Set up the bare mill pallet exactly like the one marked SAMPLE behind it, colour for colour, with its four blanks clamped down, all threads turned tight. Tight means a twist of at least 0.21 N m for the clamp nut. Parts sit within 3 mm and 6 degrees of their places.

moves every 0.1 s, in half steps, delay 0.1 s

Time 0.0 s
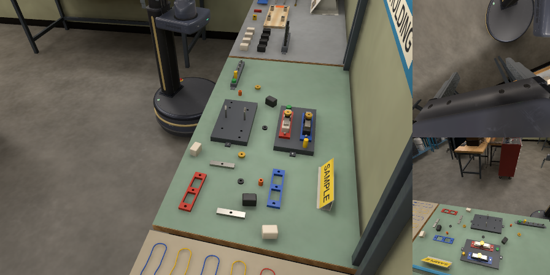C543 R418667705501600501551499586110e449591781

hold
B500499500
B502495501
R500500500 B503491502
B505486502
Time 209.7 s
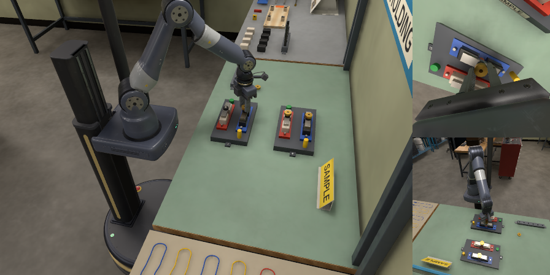C543 R531724533500600500545500411029e472605520

R496502500500500500508
hold
hold
R498498498502476500500
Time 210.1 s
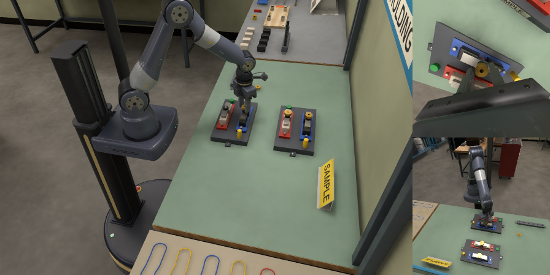C543 R531724533500600500545500411037e472605520

R500498498500432500500
R500498498500404500500
R500498498500392500500
R500498498500392498500
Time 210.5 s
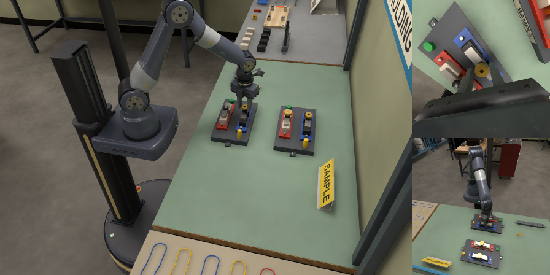C543 R531724533500600501584501447037e472605520

R500498498500392498500
R500498500498390500500
R500498500498390500500
R498500500500392500500
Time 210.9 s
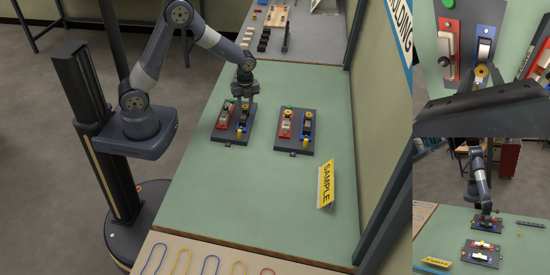C543 R531724533500600500596500527037e472605520

R498498498500394500500
R500498498500390500500
R500498500500390500500
R498500500500394498500
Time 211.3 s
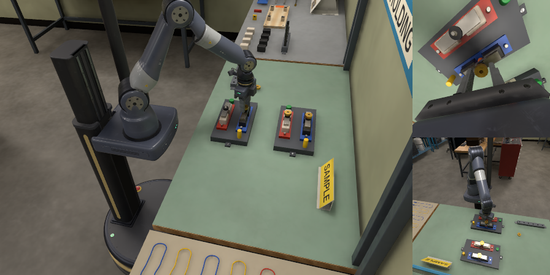C543 R532724533500600501546500589037e473606520

R498500500500392498500
R498498500498390500500
R498498500498392500500
R498498500500392500500
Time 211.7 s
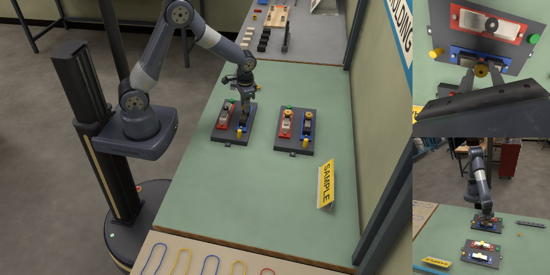C543 R532724534500600500467500594037e473606520

R498498498500392500500
R498498498498392498500
R498498498498392498500
R496498500500392500500
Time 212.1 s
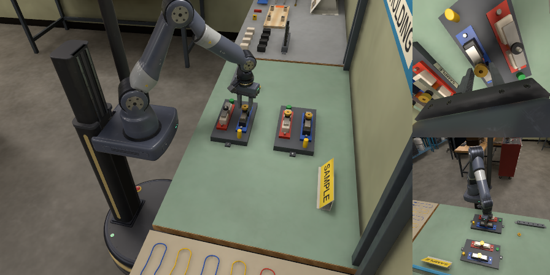C543 R532724534500600500408500539037e472605520

R498500498500394500500
R498500498500390500500
R498498498498392500500
R498498498498392498500
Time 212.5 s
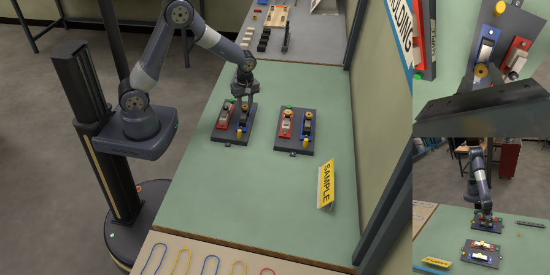C543 R531724534499600501409500460037e473605520

R498498500500392498500
R498498498500392500500
R498498498500392500500
R498500498500418500480
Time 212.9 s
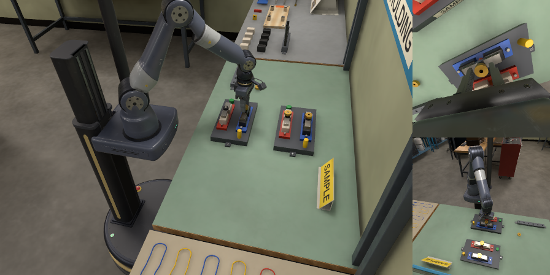C543 R531724533500600500467500406037e472605520

R498500498500460500500
hold
hold
R498498500500526500500
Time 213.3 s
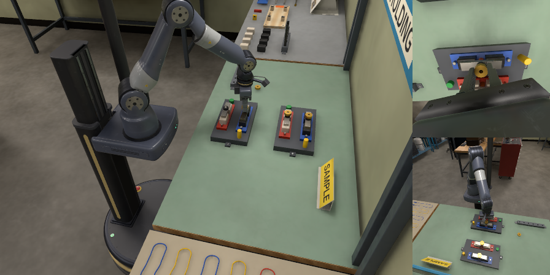C543 R531724533500600501494501400028e472605520

R498498500500568500500
R498498500500598500500
R498498500500608500500
R498498500502606500500
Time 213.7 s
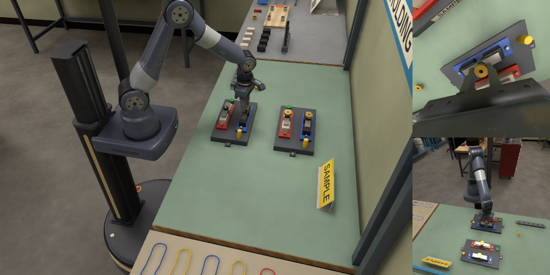C543 R531724534500600500443500418028e472605520

R498498498502608500500
R498498498500608500500
R498498498500610500500
R498498498502608500500
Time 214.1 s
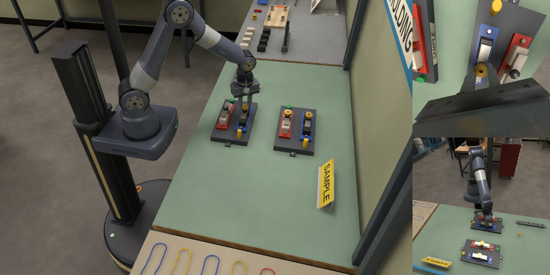C543 R531724534500600500401500485027e472605520

R496498498502606500500
R496498498502608500500
R496498498502608500500
R496498498502608500500
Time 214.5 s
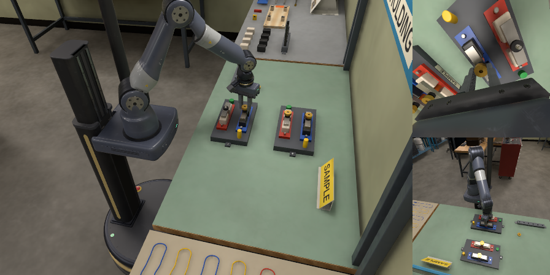C543 R532724534500600500422500562027e472605520

R494498498502608500500
R494498498502606500500
R494498500502610502500
R494498500502610502500
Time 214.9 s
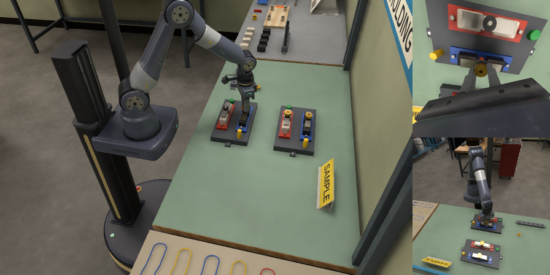C543 R532724533500600500492500600027e472605520

R494498500504608500500
R494498500504608500500
R494498502502608500500
R494498502502608500500
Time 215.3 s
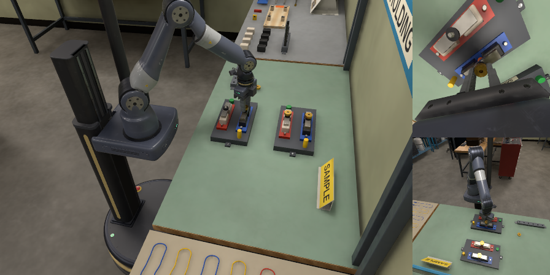C543 R532724533500600500568500574027e473606520

R496498502504610500500
R496498502504608500500
R496498502502606500500
R496498502502608500500
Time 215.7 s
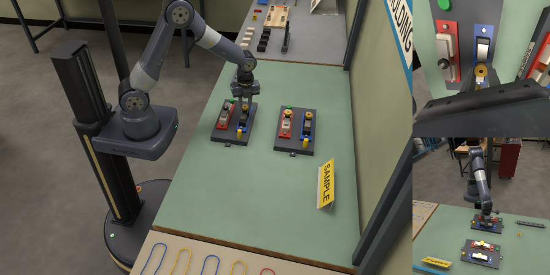C543 R532724533500600500600500500027e473606520

R498498502502610498500
R498498502502608498500
R498498502502608498500
R498498502502582498500
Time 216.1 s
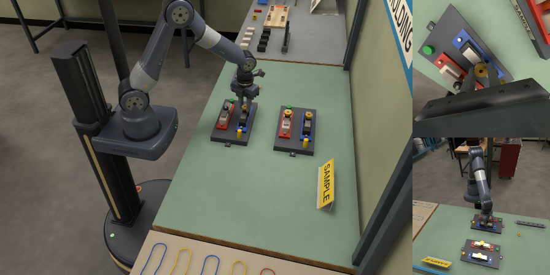C543 R531724533500600500568500427027e473606520

R500498502502540500500
hold
hold
R500498502502500498510
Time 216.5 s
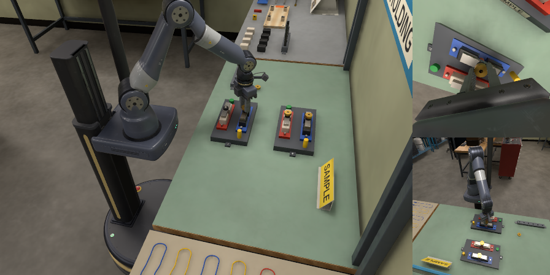C543 R531724533499600500545500411027e473606520

hold
hold
R498500498500498500500
R498500498500490500500
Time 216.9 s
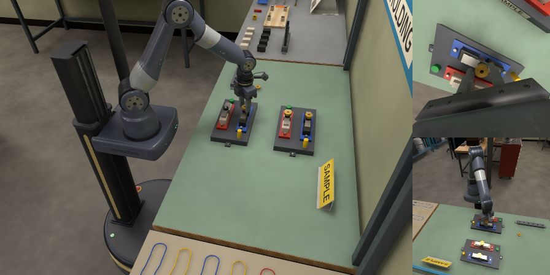C543 R531724534500600501545500410037e472605520

R498498498500454500500
R498498498500414500500
R498498500500396500500
R498498500498394500500
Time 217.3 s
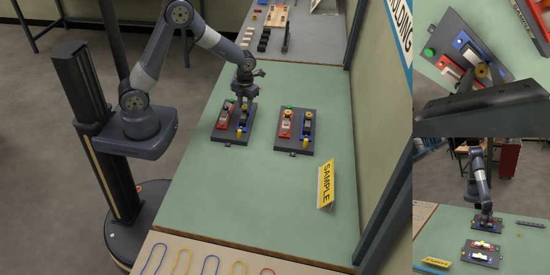C543 R531724533500600501579501439037e473606520

R498498498498392500500
R498498498500390500500
R498500498500390500500
R498500500500392498500
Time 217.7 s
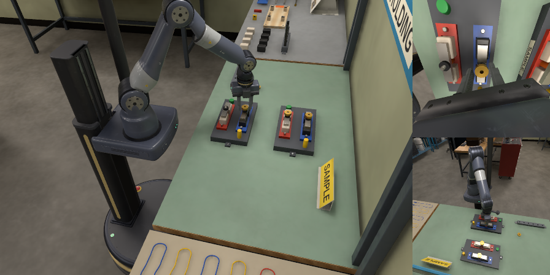C543 R531724533500600500599500516037e473606520

R498498500500392500500
R498498498500392500500
R498498498500392500500
R498498498500392500500
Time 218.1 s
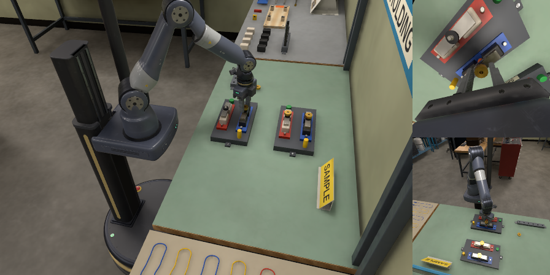C543 R531724534500600501556500583037e473605520

R498498498498392500500
R498500498498392498500
R498500500500390498500
R498498500500390500500
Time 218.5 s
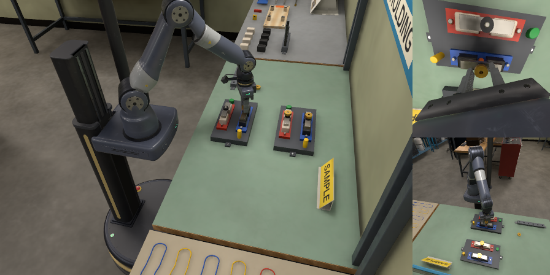C543 R531724534500600500477500597037e472605520

R498498498498392500500
R498498498498392500500
R498498500500392500500
R500500500500390500500
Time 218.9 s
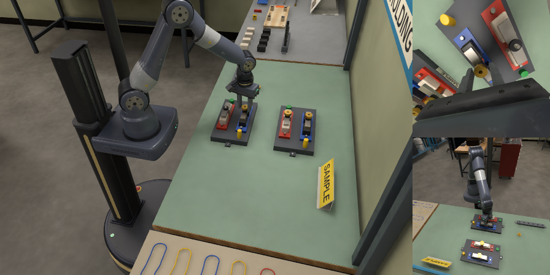C543 R531724534500600500413500550037e472605520

R500500498500390500500
R498498498498394498500
R498498498498392498500
R498498500500394500500
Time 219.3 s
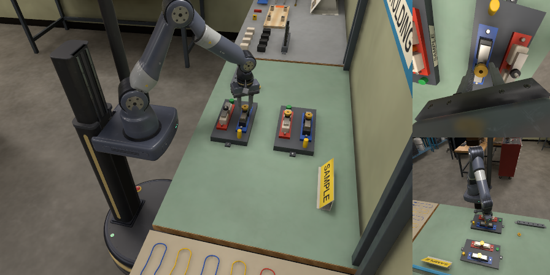C543 R531724534500600500405500470037e473606520

R498498498500390500500
R498498498500390500500
R498498498500392500500
R498500498500402498480
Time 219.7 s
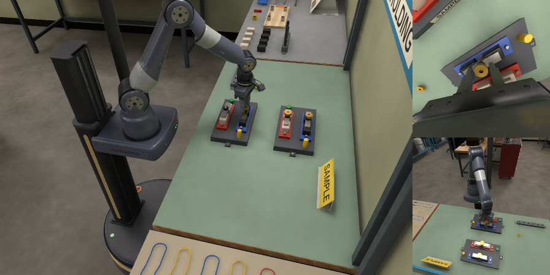C543 R531724534499600501458500409037e473606520

R498500498500438498500
R498498500
hold
R498498500500508500500
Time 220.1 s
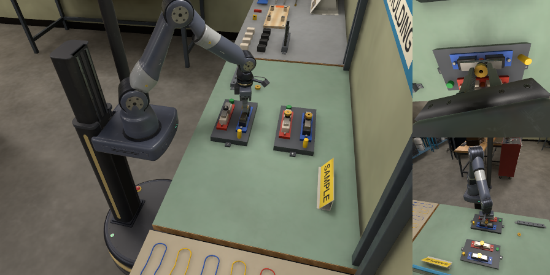C543 R531724533500600501494501400029e473605520

R498498500500546500500
R498498500500586500500
R498498500500604500500
R498498500502608500500
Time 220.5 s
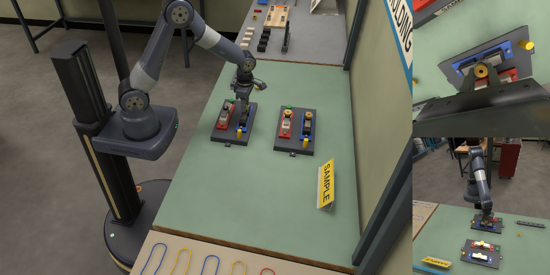C543 R531724533500600500453500412029e472605520

R498498498502610500500
R498498498502610500500
R498498498502608500500
R498498498502608500500
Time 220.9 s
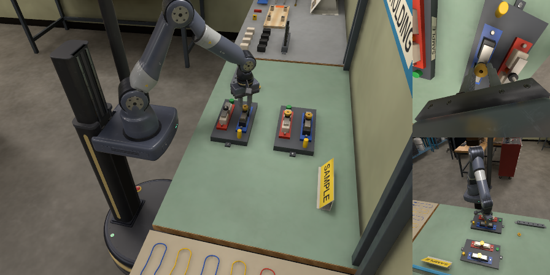C543 R531724534500600500403500475029e473605520

R498498498500608500500
R496498498500608500500
R496498500502608500500
R496498500502608500500
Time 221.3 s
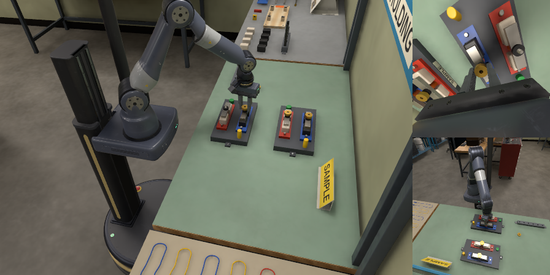C543 R532724533500600500422500562027e473606520

R496498500502610500500
R496498500502608500500
R496498500502606500500
R496498500504610500500
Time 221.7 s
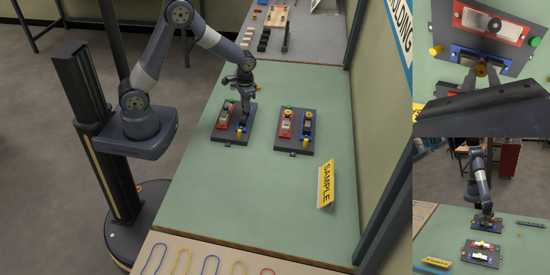C543 R532724533500600499482501598027e473606520

R496498500504608500500
R496498500502608500500
R496498500502606500500
R496498500502608500500
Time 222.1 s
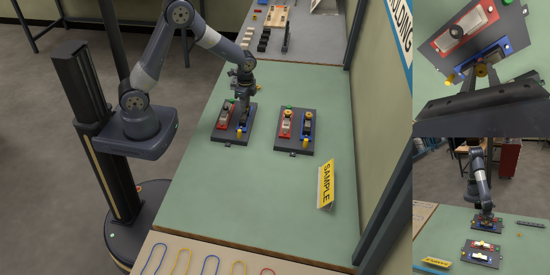C543 R532724533500600499560501580027e473606520

R496498502504608500500
R496498502504608498500
R496498502502610498500
R496498502502608500500
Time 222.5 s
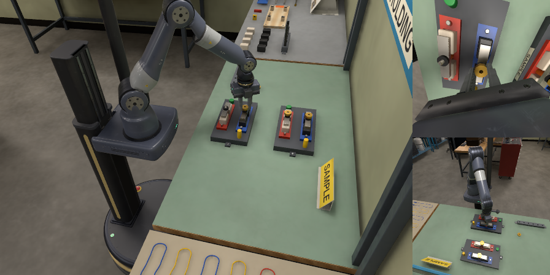C543 R532724533500600500600500510027e473606520

R498498502502606500500
R498498502502608500500
R498498502502610498500
R498498502502600498500
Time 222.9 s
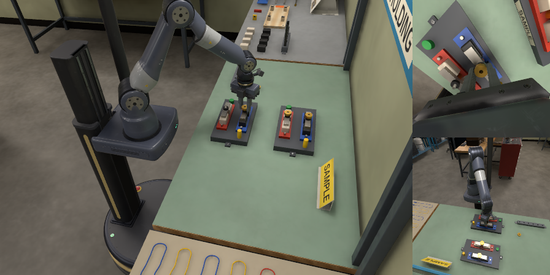C543 R531724533499600500575500434027e473606520

R498498500502564500500
hold
hold
hold
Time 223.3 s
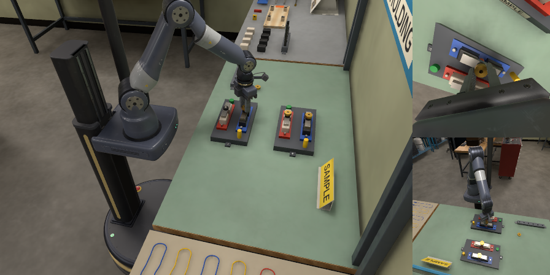C543 R531725533500600500545500411027e473606520

hold
R498498500502500500510
hold
hold
hold
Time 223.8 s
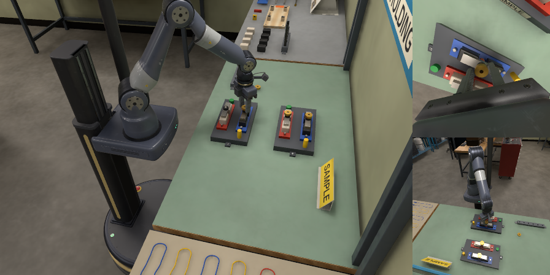C543 R531724533500600500545501411037e473606520

R498500500500492500500
R498500500500454500500
R498498500500414498500
R498498498500396498500
